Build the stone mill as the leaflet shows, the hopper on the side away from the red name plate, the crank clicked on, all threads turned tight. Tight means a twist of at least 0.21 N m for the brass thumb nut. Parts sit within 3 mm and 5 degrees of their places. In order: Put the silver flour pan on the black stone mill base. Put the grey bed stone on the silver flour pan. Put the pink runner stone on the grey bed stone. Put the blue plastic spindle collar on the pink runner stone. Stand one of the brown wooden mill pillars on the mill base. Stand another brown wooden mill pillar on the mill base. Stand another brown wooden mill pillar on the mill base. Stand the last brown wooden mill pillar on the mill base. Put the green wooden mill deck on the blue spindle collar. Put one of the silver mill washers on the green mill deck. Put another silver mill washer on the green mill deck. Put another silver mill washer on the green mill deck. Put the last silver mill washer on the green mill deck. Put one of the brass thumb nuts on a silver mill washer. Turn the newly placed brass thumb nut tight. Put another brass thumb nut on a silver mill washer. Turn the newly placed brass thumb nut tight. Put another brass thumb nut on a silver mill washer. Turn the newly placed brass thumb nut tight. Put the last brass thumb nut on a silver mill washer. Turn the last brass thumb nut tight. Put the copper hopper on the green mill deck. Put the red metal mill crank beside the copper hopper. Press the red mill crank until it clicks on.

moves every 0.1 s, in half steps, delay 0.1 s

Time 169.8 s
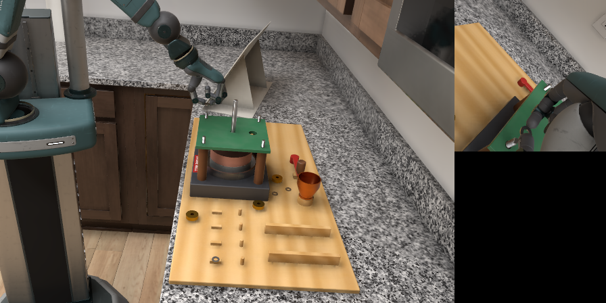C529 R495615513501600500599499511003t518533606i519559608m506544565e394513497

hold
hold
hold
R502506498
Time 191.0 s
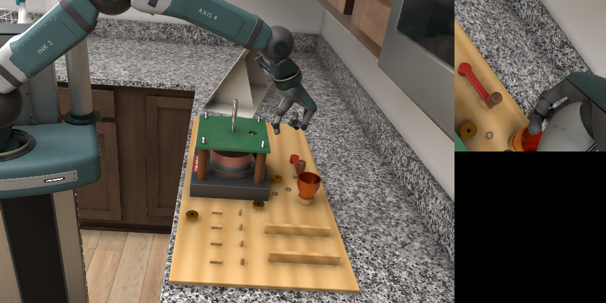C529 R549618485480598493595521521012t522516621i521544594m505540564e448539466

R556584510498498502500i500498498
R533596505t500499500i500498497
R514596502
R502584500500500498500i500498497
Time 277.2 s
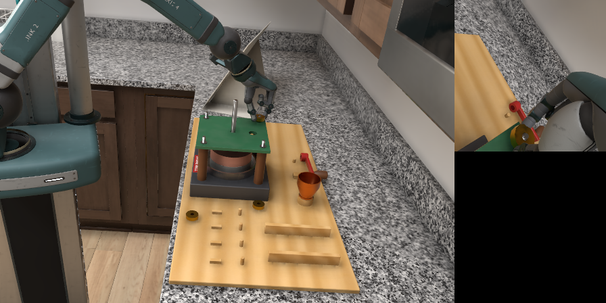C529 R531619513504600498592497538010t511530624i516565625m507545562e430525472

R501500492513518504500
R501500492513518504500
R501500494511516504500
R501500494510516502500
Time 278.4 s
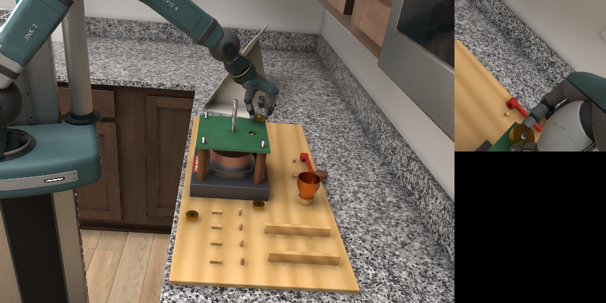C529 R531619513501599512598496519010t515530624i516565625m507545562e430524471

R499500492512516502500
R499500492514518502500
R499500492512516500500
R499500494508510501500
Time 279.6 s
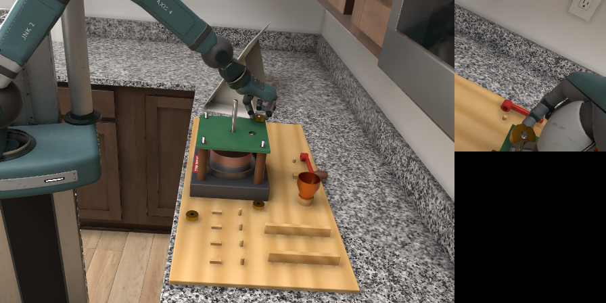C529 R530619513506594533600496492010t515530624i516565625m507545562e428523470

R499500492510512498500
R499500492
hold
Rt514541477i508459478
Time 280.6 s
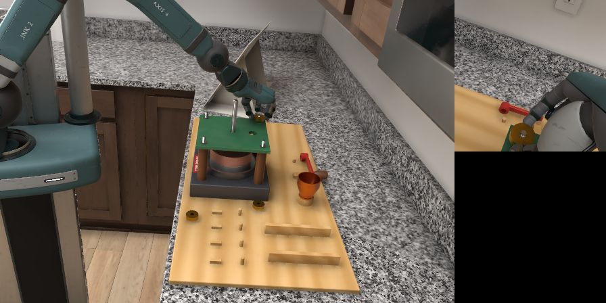C529 R530619512510591540599496484014t514528624i516569626m507545562e428523470

Rt501493500i499505499m500498507
R500498500500500500500t501496501i499501500m500498508
Rm499500506
Rt500501500m499501505
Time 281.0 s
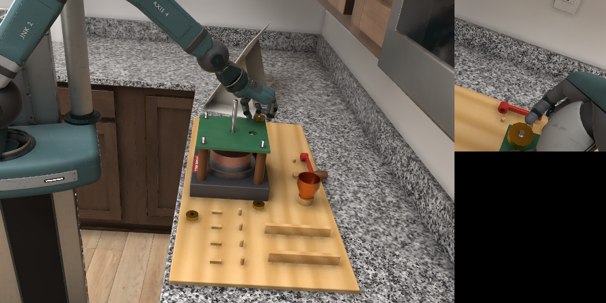C529 R530619512510591540599497484023t515521624i515574625m507543570e428522469

Rt500501500
Ri500499500
R500500500498498500500m500500501
R500500500492492501500
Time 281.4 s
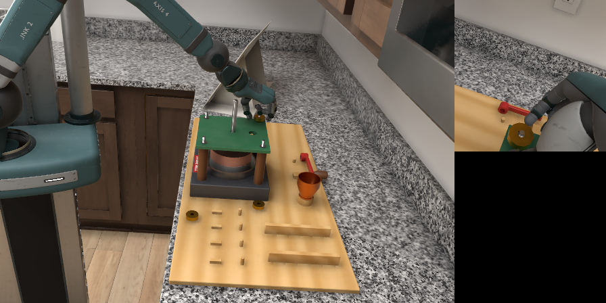C529 R530619512510591540599496484022t515521624i515573626m506544573e428522469

R502498502484484502500
R503498504480478501500
R503498506478476501500
R501500506480476499500
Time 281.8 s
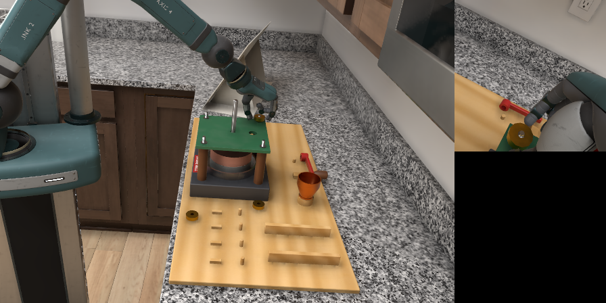C529 R531618512505595531600496494021t515522624i515572626m506543574e428523470

R501498506480476499500
R499498504479474497500
R499498504479474497500
R499500506479472497500
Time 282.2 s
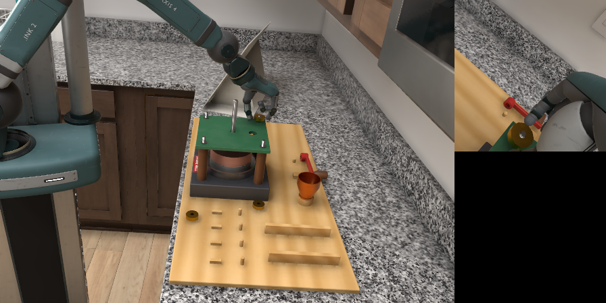C529 R531618512502599515599496515021t515522624i515572626m506543574e430524471

R501500506479472495500
R499500506481472493500
R497500505481472493500
R497498505481472493500
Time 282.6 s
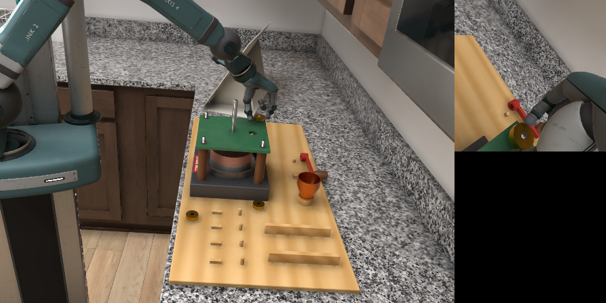C529 R531619513504600500593496536021t515522624i515572626m506543574e430525472

R499500504480472491500
R499500504482472489500
R496500503482474489500
R494498503484474488500
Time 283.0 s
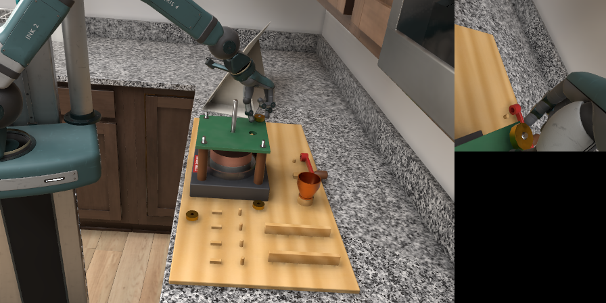C529 R531619513512598488584496555021t515522624i515572626m506543574e430525473

R495500505484474488500
R495502505484476486500
R496502503486476486500
R496502501485478484500
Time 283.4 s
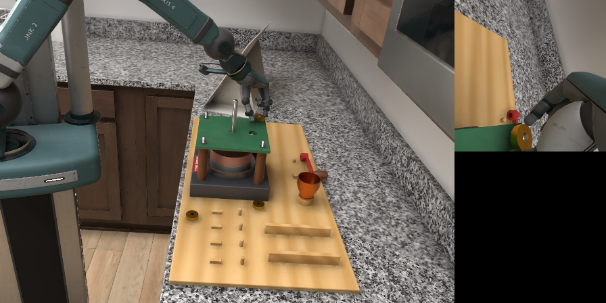C529 R530619514525595480572496569021t515522624i515572626m506543574e429524473

R494500501488480486500
R496500501493488491500
hold
hold
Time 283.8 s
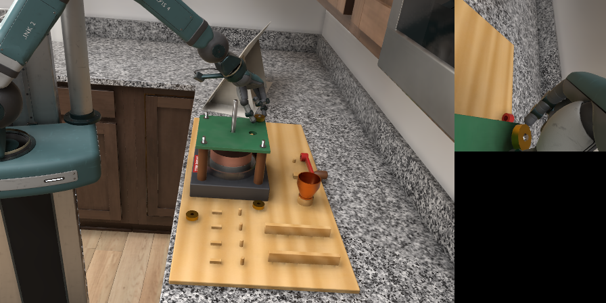C529 R530619513535591476563496577021t515522624i515572626m506543574e427523473

R500500500500500500500
Rt500505500i500494500
hold
Rt500505500i500494500
Rt500504500i500494500
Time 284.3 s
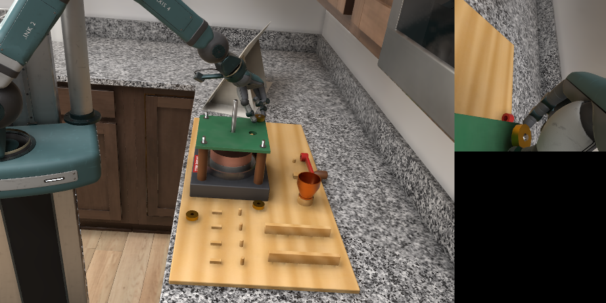C529 R530619513535591476563496577015t515525624i516568626m506543574e427523473

Rt500504500i500499500
Rt500508498i501491497
Rt502524492i504474490m500500498
Rt504538482i507461480m500500497
Rt505542479i508458477m500500497
Ri508458476m500500497
Rt505541479m500500497
Rm500500497
Rm500500497
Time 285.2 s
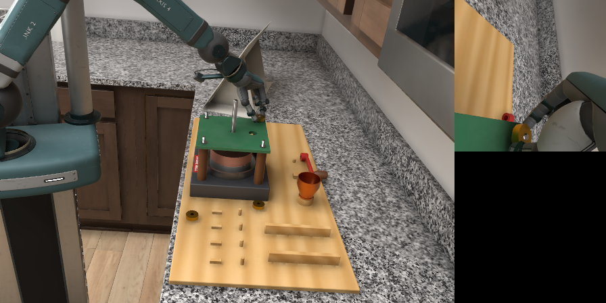C529 R530619513535591476563496577010t516530624i515565625m506544569e427523473

hold
R500498500503506506500m500500497
R502498500507512509500
R504498499510514511500m500500497
R504498499510514511500
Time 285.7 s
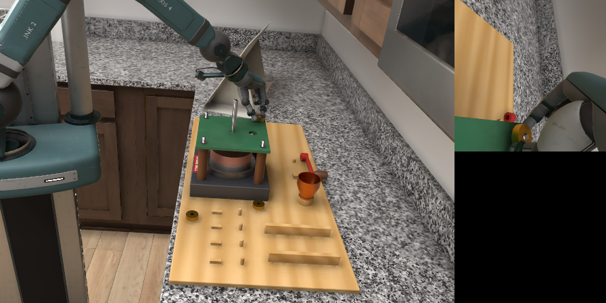C529 R530619513531592477566497575010t515530624i515565625m506544565e428523473

R504498497510516511500
R504498497511516508500m500501499
R503498495511518508500
R503498495511518508500
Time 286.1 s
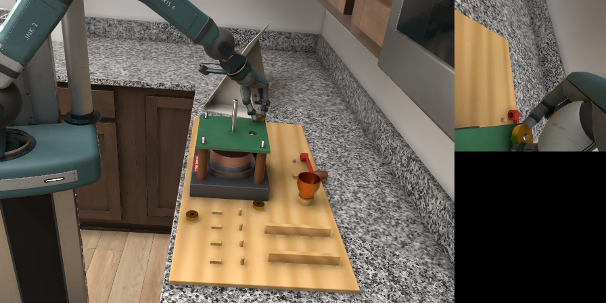C529 R530619514522596481574497567010t513529624i516564625m506544563e429524473

R503498495
R503498495502504502500t511542478i508459477
hold
hold
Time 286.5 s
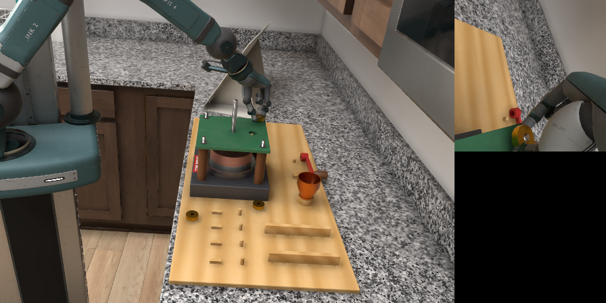C529 R530619514516597485580496560010t511529624i516564625m506545563e429524473

R503498495505506503500
R503498493507514507500
R505498493509516509500
R505498493511516506500
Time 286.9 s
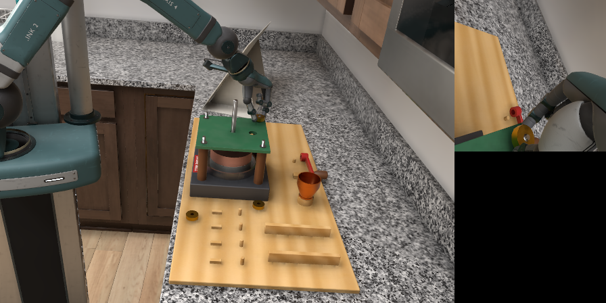C529 R530619514513598487583497556010t510529624i516564625m506545563e430524473

R505498491511518506500t514542478i508460478
R505498491511518506500
hold
R503498491
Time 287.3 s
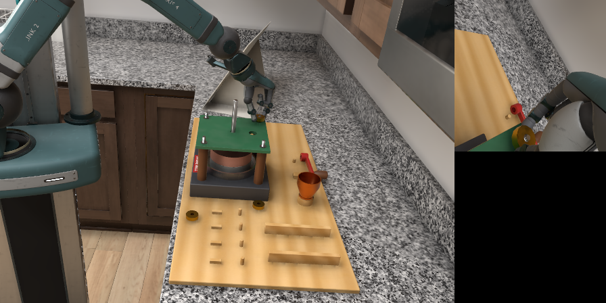C529 R530619514507600494589496546010t509529624i516563625m506545563e430525473

Rt517543477
hold
R503498491502504502500
R502498490505510503500
R502498490509514505500
R502498490511518504500t518543477
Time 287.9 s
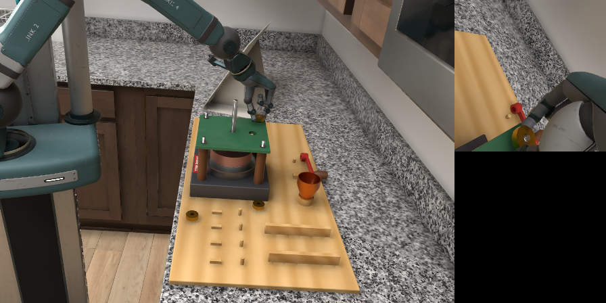C529 R530619514506600495590496543010t509529624i516563625m506545563e430525473

R504498487511518504500
R504498487511518504500t520543477i508461479
R502498488511518504500
R502498488509514503500
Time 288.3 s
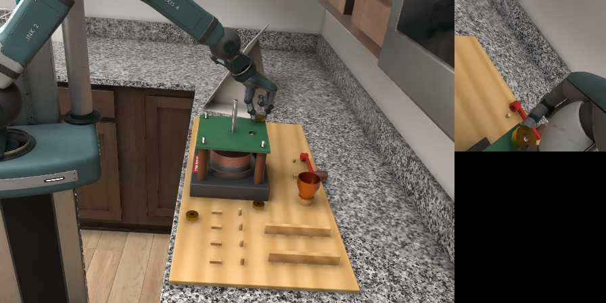C529 R531619514503600502594496533010t508529624i517563625m506545563e430525472

Rt521544476
hold
hold
R502498488504508501500
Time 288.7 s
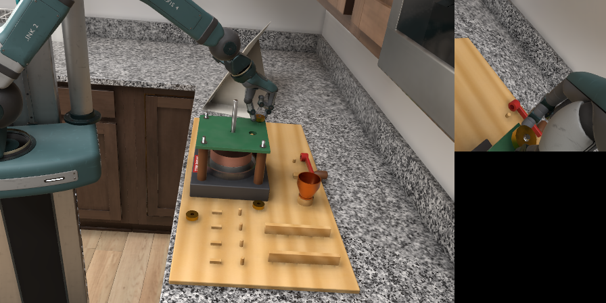C529 R531619514502600506596496528010t509529624i516564625m506545563e430525472

R502498488510516502500
R502498488513520504500
R500500486513520504500t521544475i508461479
R500500486512518502500
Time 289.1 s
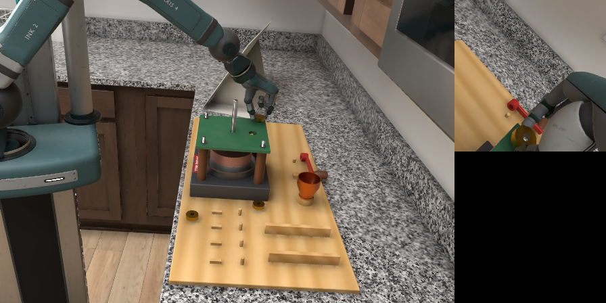C529 R531619513501599511598496521010t509529624i516564625m506545563e430524472

R500500486512518502500
hold
hold
R500500488502504500500
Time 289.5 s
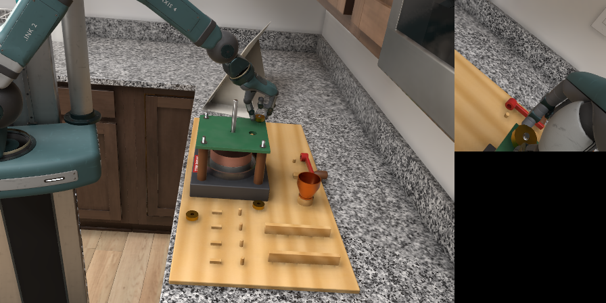C529 R531619513502598518599496511010t510530623i516565625m506545563e430524471

hold
hold
Rt516534485i505468485
Rt507512497i501488497
Rt500499500i500501500
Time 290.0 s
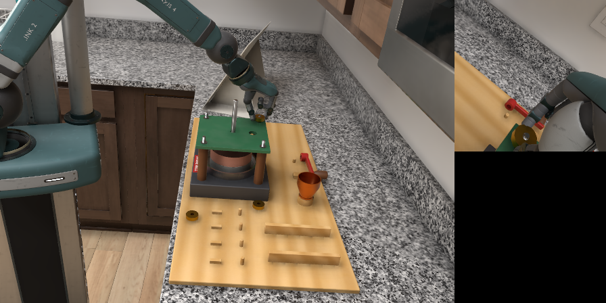C529 R531619513502598519599496511010t510529624i517565625m506545563e429524471

Rt500497500i500503500
R500500490t501495500i500505500
Rt503489500i499510499m500499505
Rt504492500i499510499m500498507
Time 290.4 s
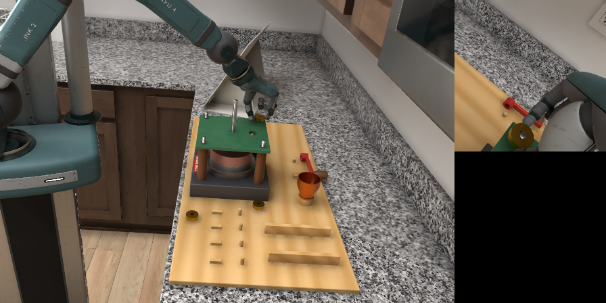C529 R531619512502598519599496510017t510525624i517570626m506545563e429524471

Rt504496501i499503500m500498508
Rm500500506
Rm500501504
Rm500501503
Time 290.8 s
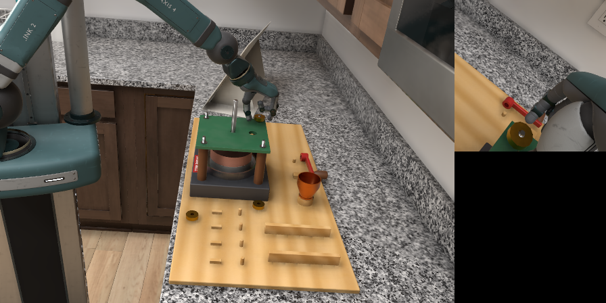C529 R531619512502598519599496510025t514519625i516575626m506543572e429524471

hold
R500496500
R500482500
R499466496
R496446474502506502500
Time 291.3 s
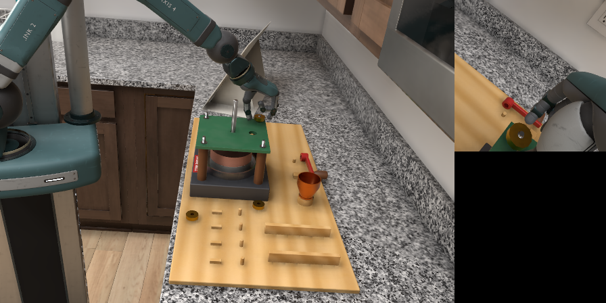C529 R531617512502598519599496510025t515519625i516575626m506544574e429523471

R494434446502514502500
R493442416504520501500
R492460396505526503500
R493474386507528503500
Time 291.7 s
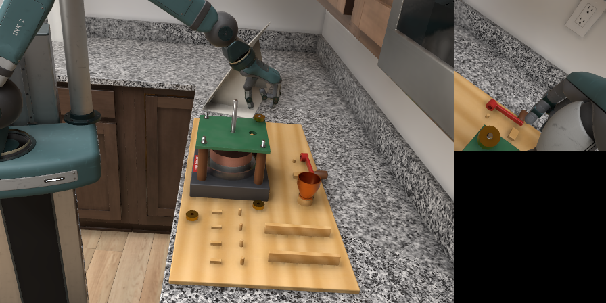C529 R530606502503598521600497501025t515519625i516575626m506544574e422519466

R492482384506530501500
R492492382506530501500
R490508384504530501500
R493546404504524501500
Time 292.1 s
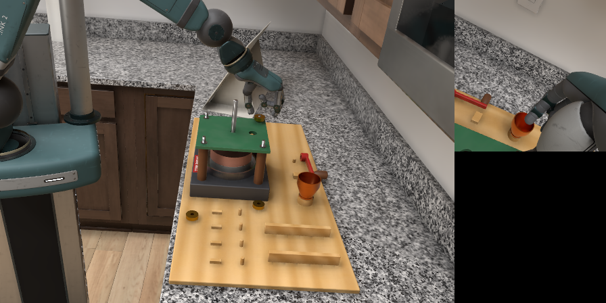C529 R528601482506597524598498482025t515519625i516575626m506544574e416515459

R495580428502518502500
R498604460
R499612482500504500500
R501614494
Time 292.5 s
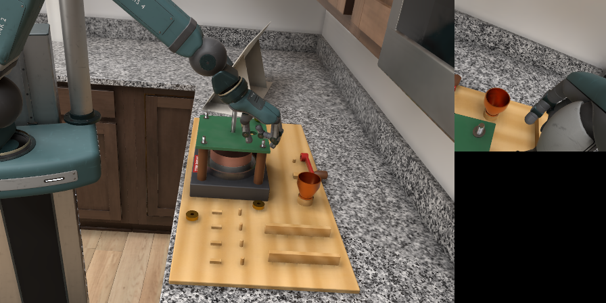C529 R527616464509596526594500467025t515519625i516575626m506544574e420517456

R499610496
R499596496
R498576498
R498552498
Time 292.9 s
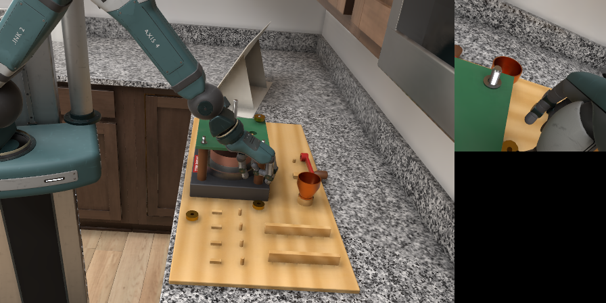C529 R527638463509596526594500466025t515519625i516575626m506544574e433525456

R500530500
R500514500
hold
hold
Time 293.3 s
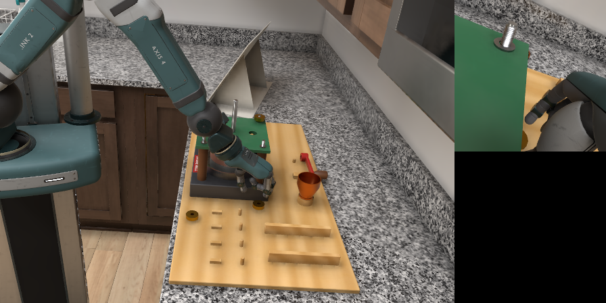C529 R527646463509596526594500466025t515519625i516575626m506544574e438528456

hold
hold
hold
R500498498
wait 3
R506510497
R512520496
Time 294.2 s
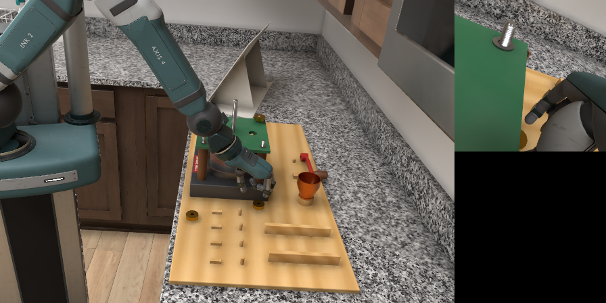C529 R527646463509596526594500466025t515519625i516575626m506544574e438528456

R515532494
R515538494
R510532497
R502520498
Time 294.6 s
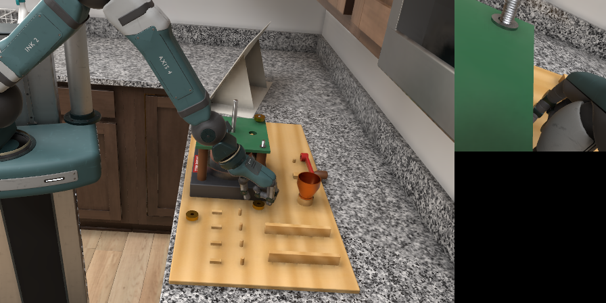C529 R530651462509596526594500466025t515519625i516575626m506544574e443533455

R500508498
R498502498500500500500
R500500500
hold
Rt500506500i499495500
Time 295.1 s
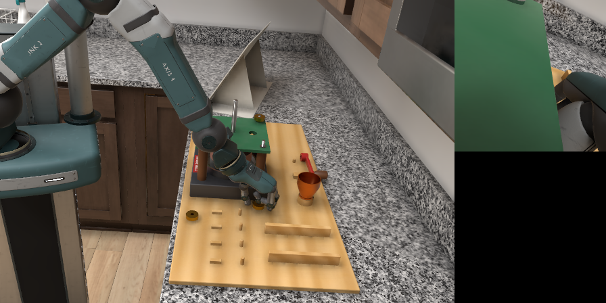C529 R530655462509596526594500466025t515519625i516575626m506544574e445534455

hold
Ri500494500
Rt500505500i500494500
Rt500505500i500494500
